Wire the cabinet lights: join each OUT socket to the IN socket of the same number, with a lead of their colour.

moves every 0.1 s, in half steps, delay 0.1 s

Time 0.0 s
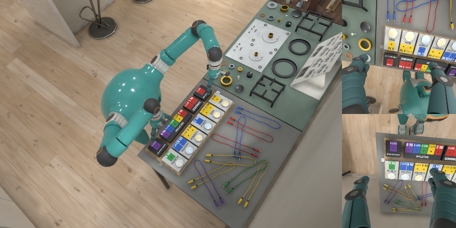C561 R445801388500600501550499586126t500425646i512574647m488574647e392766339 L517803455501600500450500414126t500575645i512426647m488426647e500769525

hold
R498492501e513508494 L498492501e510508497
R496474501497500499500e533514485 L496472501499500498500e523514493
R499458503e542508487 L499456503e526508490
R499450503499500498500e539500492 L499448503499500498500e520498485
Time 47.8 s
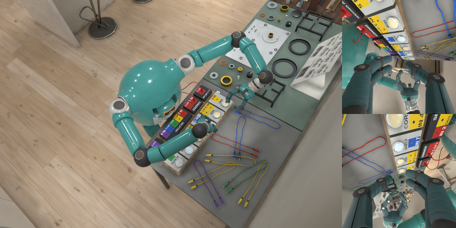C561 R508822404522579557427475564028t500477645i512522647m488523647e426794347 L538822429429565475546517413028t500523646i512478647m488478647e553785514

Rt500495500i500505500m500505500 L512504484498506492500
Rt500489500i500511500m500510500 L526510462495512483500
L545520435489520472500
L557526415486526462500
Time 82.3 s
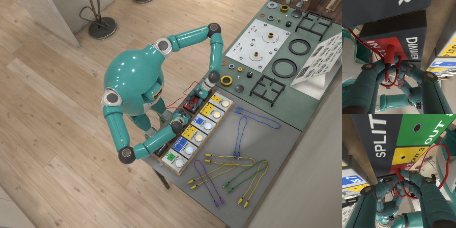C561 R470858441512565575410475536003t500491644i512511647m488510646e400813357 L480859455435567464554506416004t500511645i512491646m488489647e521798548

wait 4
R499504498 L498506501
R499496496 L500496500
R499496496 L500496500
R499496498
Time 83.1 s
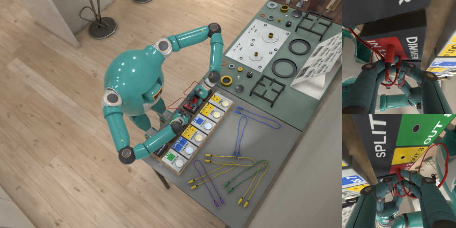C561 R469858441511565575410474536003t500490644i512511647m488509646e399813356 L480859455435567464553507416004t500511645i512491646m488489647e521798548

hold
hold
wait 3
Rt500514493i500487493m500490495 Lt500486494i500510496m500512495
Rt500504497i500496496m500498498 L500500500t500500498i500498499m500500498
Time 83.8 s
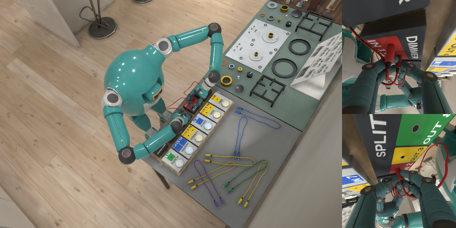C561 R469858441511565575410474536003t500490644i512511648m488509646e399813356 L480859456435568464553507416004t500511645i512491646m488489647e521798548

Rt500492500i500507499m500509500 Lt500516501i500482501m500484500
R499500498t500487501i500511500m500513501 Lt500522501i500477501m500479500
Rt500487502i500512501m500513501e502494499 Lt500520501i500478501m500480500
Rt500493501i500507500m500507500 Li500489500m500489500
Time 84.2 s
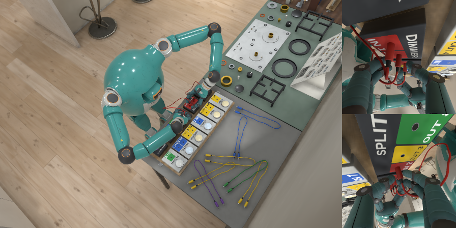C561 R469857441512565575410475536020t500481645i512518647m488518647e399812356 L480858455435567464553507416037t500528646i512474647m488474647e521798548

Ri500502500 Lt500504500
Lm500499500
hold
hold
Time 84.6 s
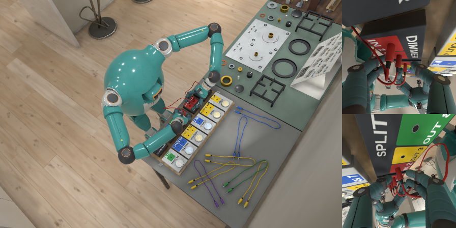C561 R469857441511565575410475536029t500477646i512522647m488522646e399811356 L480859455435567464553507416051t500534646i512467647m488467647e521798548

hold
hold
R498488494 L505490503
R496462482 L515466508
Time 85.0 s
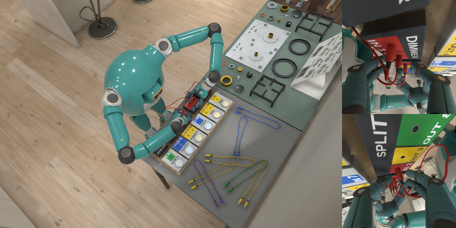C561 R469857441511565575410474536029t500477646i512522647m488522646e399812356 L480859456435567464553507416051t500534646i512467647m488467647e521798548

R496430468 L525436513
R499404456e478450490 L535412516
R508388451e486442494 L542398512
R520386452e501446502 L543394497
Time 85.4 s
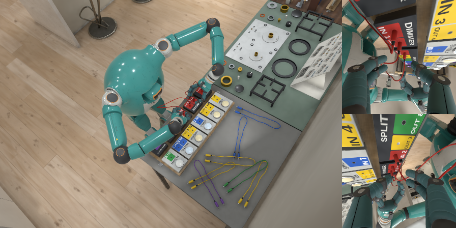C561 R469840433512565575410475536029t500477646i512522647m488522646e395805354 L487843458435568464554507416051t500534646i512467647m488467647e519792553

R529406438495504506500e508452506 L539402485
R524446411485510513500e506456505 L529424485
R516484386478514517500e499466503 L519452488
R507506378474516519500e499472503 L508480493500502500500
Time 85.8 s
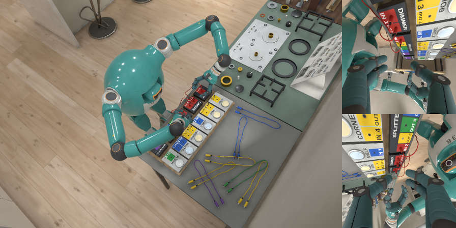C561 R474824416511571569414472542029t500477646i512522647m488522646e396793355 L494824456435567464554507416051t500534646i512467647m488467647e519786552

R505514377473518519500e499474504
R505524377473518519500e506482505 L498502501
R507524376472520517500e510484505
R505526377472520517500e517488507
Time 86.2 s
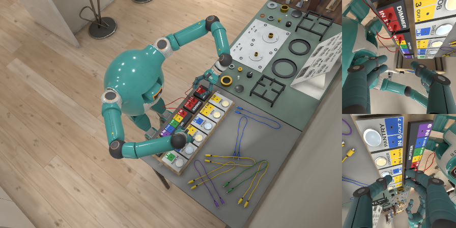C561 R476828388508585553425470559029t500477646i512522647m488522646e396788356 L495822456435568465553507415051t500534646i512467647m488467647e519785550

R505522377471520515500e522488510
R505524377469520514500e525490511
R506534381468522512500e528498510
R507550389468524512500e528508510
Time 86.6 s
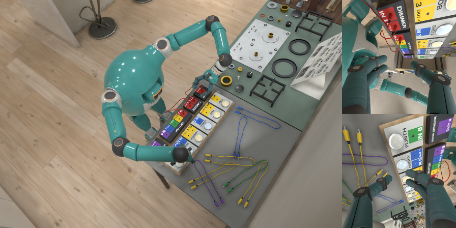C561 R477833361505594533438477575029t500477646i512522647m488522646e400786358 L495823456435567465553507415051t500534646i512467647m488467647e519785550

R505572402466526511500e525514507
R505598425465524509500
R505602448471520507500
R502586468478516505500
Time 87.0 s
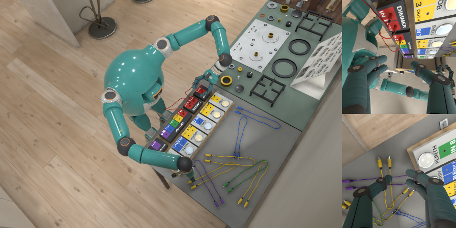C561 R478850341501600509455492589029t500477646i512522647m488522646e405789359 L495822456435568465553507415051t500534646i512467647m488467647e519785550

R502556480484510501500
R502526493492504501500
hold
hold
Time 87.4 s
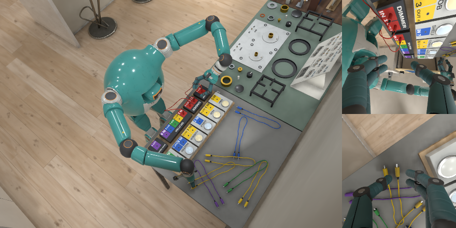C561 R478860337499600500461500592029t500477646i512522647m488522646e406795359 L495822456435568465553507415051t500534646i512467647m488467647e519785550

hold
hold
hold
hold
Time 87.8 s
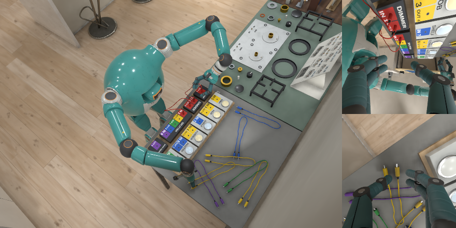C561 R478860337499600500461500592029t500477646i512522647m488522646e406795359 L495822456435567465553507415051t500534646i512467647m488467647e519785550

R500502500
R500520500
R501540502
R499546503
R500540500499498498500
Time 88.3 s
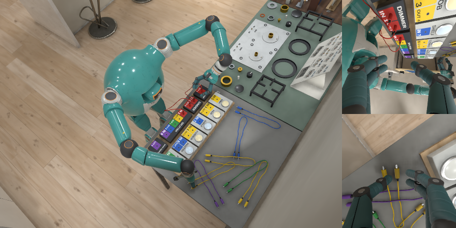C561 R478864338499600500461499592029t500477646i512522647m488522646e407797359 L495822456435567465553507415051t500534646i512467647m488467647e519785550

R501526497
R503514495
R503504495
R501504497
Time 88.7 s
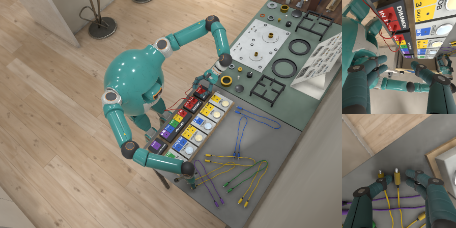C561 R478870337500600500460500592029t500477645i512522647m488522646e407800359 L495822456435568465553507415051t500534646i512467647m488467647e519785550

hold
hold
R501504497t500505500i500495500m500496500
R501504496
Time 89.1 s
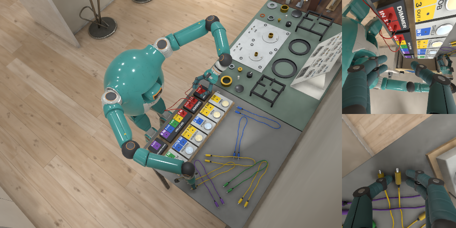C561 R478870337500600500460500592028t500477645i512523647m488522646e407800359 L495822456435567465553507415051t500534646i512467647m488467647e519785550

Rt500505500i500495500m500496500
Rt500505500i500495500m500496500
Rt500505500i500495500m500496500
Rt500505500i500495500m500496500
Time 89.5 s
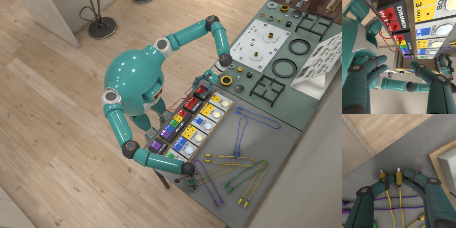C561 R479870336500600500460500592017t500483646i512517647m488517646e408800359 L495823456435567465553507415051t500534646i512467647m488467647e519785550

R500504500t500505500i500495500m500496500
Rt500505500i500495500m500496500
Rt500505500i500495500m500496500
Rt500502499i500499499m500499500
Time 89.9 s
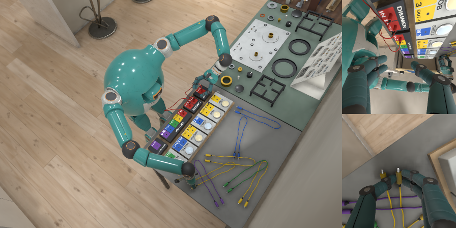C561 R479870336501600500460500592010t500486646i512513647m488514647e408800359 L495822456435567465553507415051t500534646i512467647m488467647e519785550

Rt500505498i500497498m500498499
Rt500508496i500494497m500495498
Rt500510496i500493497m500494497
Rt500509496
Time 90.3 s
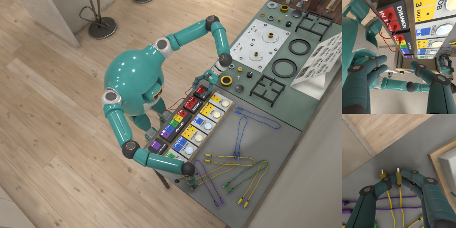C561 R479870336501600500460501592008t500487645i512512646m488513646e408800359 L495823456435567465553507415051t500534646i512467647m488467647e519785550

R499500503t500511495i500492497m500493497e503492501 Lt500504500i500496500m500496500
R499482503t500516493i500488496m500489496 Lt500510500i500490500m500490500
R501458502501506497500t500516492i500487495m500488495
R504430507505528488500
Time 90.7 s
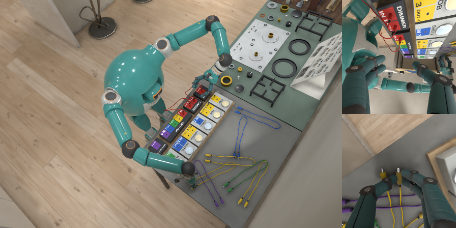C561 R479868337501600500460500592007t500488645i512512646m488513646e408799359 L495822456435567465553507415063t500541646i512461647m488461647e519785550

R509408514508548481500
R509392516511562475500e451448486
R510384520516568472500e448448487
R513382521523570472500e449452493
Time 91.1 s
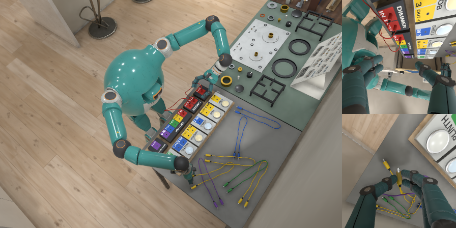C561 R481847339517599504497497600007t500489645i512512646m488513646e400790357 L495823456435567465553507415070t500544646i512457647m488457647e519785550

R514380519525568473500
R512382519529568474500
R512382519534566475500
R512382519538564475500e472462505
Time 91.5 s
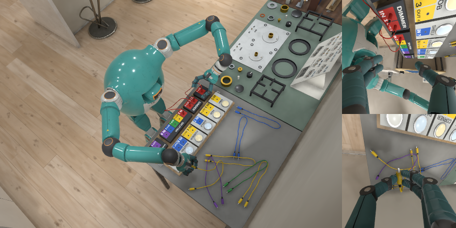C561 R484820344540591509544473586007t500489645i512512646m488513646e390780356 L495822456435567465553507415070t500544646i512457647m488457647e519785550

R515382520541562477500
R515380520545560477500
R514388519550558478500
R514384519552556477500e484470509 Le500500500
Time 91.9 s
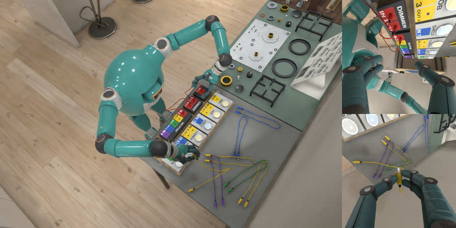C561 R488793349560579514568441544007t500489645i512512646m488513646e384773357 L495823456435567465553507415070t500544646i512457647m488457647e519785550

R512382519554552479500e485470511 L501500497500498500500
R513382521557548480500e493470513 L505504484499490498500
R515382520559546481500 L510508465497482499500
R517382522563544480500 L516514438497470497500
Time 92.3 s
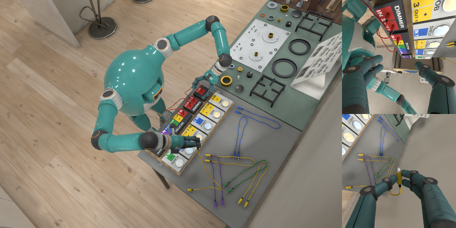C561 R491767353577562517564424488007t500489645i512512646m488513646e381766359 L495823453437568461557506418070t500544646i512457647m488457647e519785550

R518384524565540479500 L522518417494458495500
R520386523567534481500e509470516 L522522405493452498500e509496468
R521384525570532482500 L525524400491450499500
R521384527572528483500 L526526397489448499500
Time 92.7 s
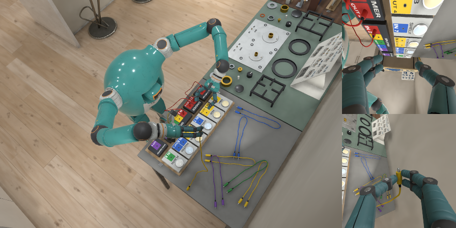C561 R495740358589541520543436436007t500489645i512512646m488513646e383760363 L500827434453567442579502439070t500544646i512457647m488457647e521786545

R524388528572524483500 L526528397488448502500
R524388528572520481500 L527524399486450502500
R522394529570516482500e523468526 L525522406484454503500
R517416522556510486500e519472526 L519516429487464504500
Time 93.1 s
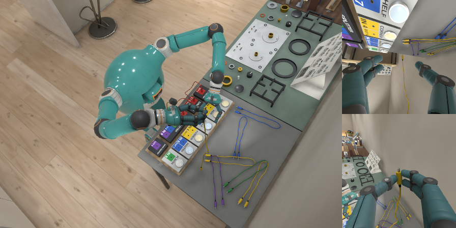C561 R500715365596519521525477406007t500489645i512512646m488513646e389754368 L507832412478560423596500472070t500544646i512457647m488457647e522784533

R512440517539506492500 L512508452490476503500e485446446
R507470508522502495500 L507504477494488500500e487460466
hold
Rt500515494i500486494m500487495
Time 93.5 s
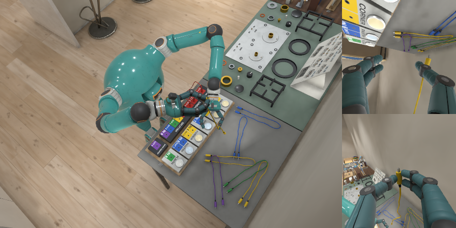C561 R502703368597509521521501402007t500489645i512512646m488513646e392749372 L509834403489554417599500486070t500544646i512457647m488457647e520775522

hold
hold
hold
hold
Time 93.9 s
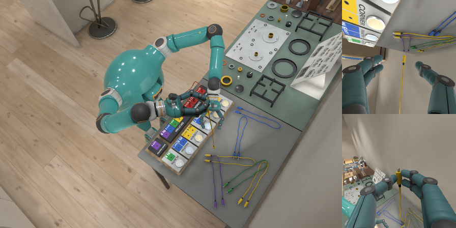C561 R502704368597508521521501402007t500488645i512512646m488512646e392749372 L509834403489554417599500486070t500544646i512457647m488457647e520775522

hold
hold
hold
hold
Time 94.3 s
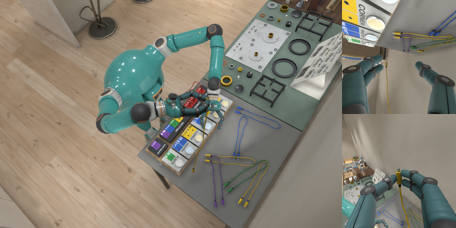C561 R502704368597508521521501402007t500488645i512512646m488512646e392749372 L509834403489554417599500486070t500544646i512457647m488457647e520775522

hold
hold
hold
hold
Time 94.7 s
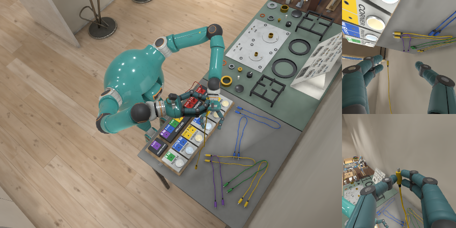C561 R502704368597508521521501402007t500488645i512512646m488512646e392749372 L509834403489554417599500486070t500544646i512457647m488457647e520775522

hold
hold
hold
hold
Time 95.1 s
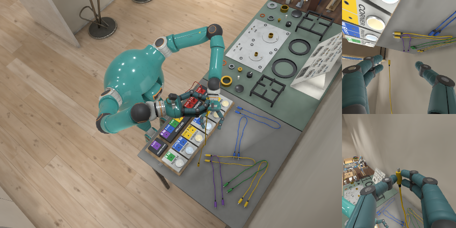C561 R502704368597508521521501402007t500488645i512512646m488512646e392749372 L509834403489554417599500486070t500544646i512457647m488457647e520775522

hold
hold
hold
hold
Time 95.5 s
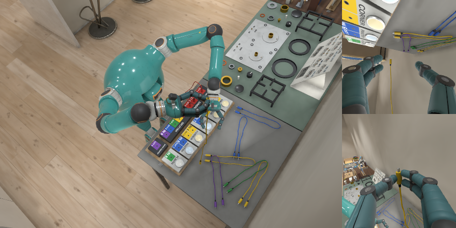C561 R502704368597508521521501402007t500488645i512512646m488512646e392749372 L509834403489554417599500486070t500544646i512457647m488457647e520775522

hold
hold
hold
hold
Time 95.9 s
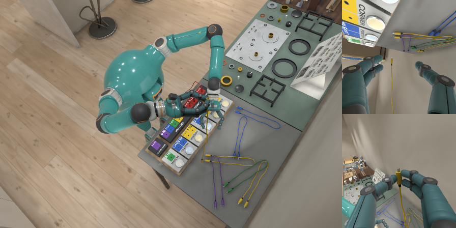C561 R502704368597508521521501402007t500488645i512512646m488512646e392749372 L509834403489554417599500486070t500544646i512457647m488457647e520775522

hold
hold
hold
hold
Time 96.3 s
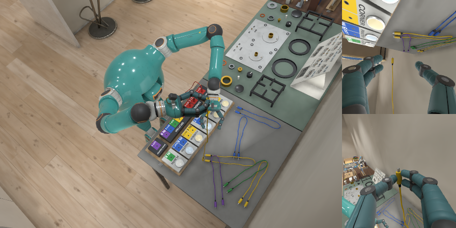C561 R502704368597508521521501402007t500488645i512512646m488512646e392749372 L509834403489554417599500486070t500544646i512457647m488457647e520775522

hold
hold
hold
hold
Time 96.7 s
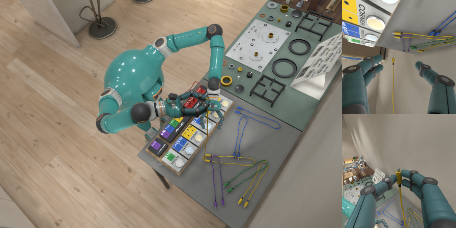C561 R502704368597508521521501402007t500488645i512512646m488512646e392749372 L509834403489554417599500486070t500544646i512457647m488457647e520775522

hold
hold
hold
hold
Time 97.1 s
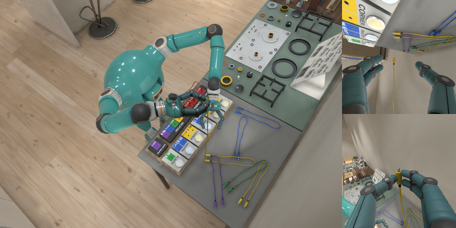C561 R502704368597508521521501402007t500488645i512512646m488512646e392749372 L509834403489554417599500486070t500544646i512457647m488457647e520775522

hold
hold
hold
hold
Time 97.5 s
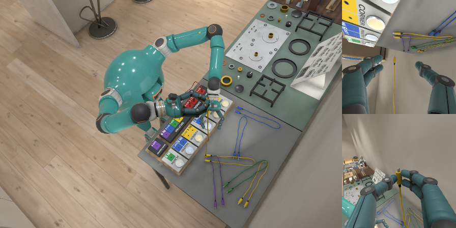C561 R502704368597508521521501402007t500488645i512512646m488512646e392749372 L509834403489554417599500486070t500544646i512457647m488457647e520775522

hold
L493506473t500493500i500507500m500507500
L488514443498498501500t500488500i500512500m500512500e498512442
L482520411496498501500t500489500i500512500m500512500e499536416
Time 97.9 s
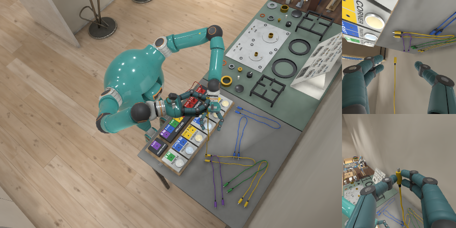C561 R502704368597508521521500402007t500488645i512512646m488512646e392749372 L508835399489554417599500486063t500541646i512460647m488461647e520775519

L481524395496500501500t500489500i500511500m500511500e492544404
L482520405496500501500t500495499i500504499m500504499e485534414
L486514431496498501500t500497500i500503500m500503500e484522438
L495506464t500495499i500504499m500504499e492514467
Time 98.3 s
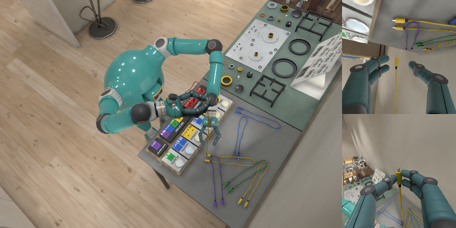C561 R503704368597508521521501402007t500488645i512512646m488512646e392749372 L504840379488552415599501487041t500529646i512471646m488472647e519783500

L501504489t500488497i500509498m500509498e498510488
Lt500497499i500502499m500503499e500502500
Lt500503501i500499501m500499501
hold
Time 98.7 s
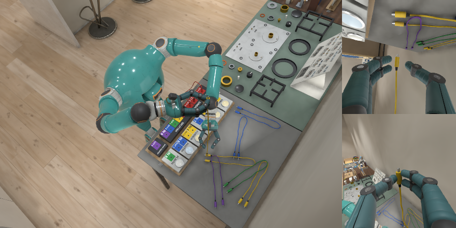C561 R503703368597508521521501402007t500488645i512512646m488512646e392749372 L504840376489551415599501487029t500523644i512476645m488477645e517784496

hold
Lm500499500
hold
hold
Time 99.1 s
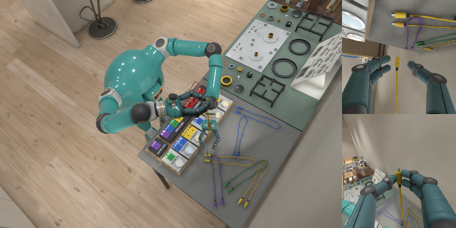C561 R503704368597508521521501402007t500488645i512512646m488512646e392749372 L504840376489551415599501487036t500527646i512474647m488475647e517784496

hold
hold
hold
L495498483501502496500t500497500i500503500m500502500e495506485
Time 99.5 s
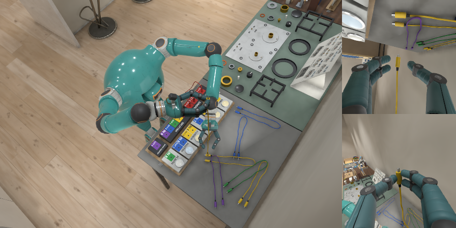C561 R502704368597508521521501402007t500488645i512512646m488512646e392749372 L503840376489551415599501487036t500527646i512474647m488474647e517784496

L491498465505502494500t500495500i500505500m500505500e490514470
L491500459t500498500i500502500m500502500
L492500463501500497500t500492498i500506499m500506499
L497498476t500497499i500502499m500502499
